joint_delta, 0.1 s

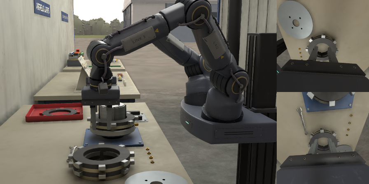R joints -33 68 10 50 -21 72 -45, 532 166 1007, -1 12 -99, -100 -1 1, 33. L joints 20 36 2 72 -14 68 -104, 532 389 1007, 0 -13 -99, 100 1 0, 33. Torso joints 571. Base. Camera 516 1374 1289, -10 -98 -18, -100 10 0

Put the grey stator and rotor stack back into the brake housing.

R504538495501495458503500 L520533496508497454489500 B500500500
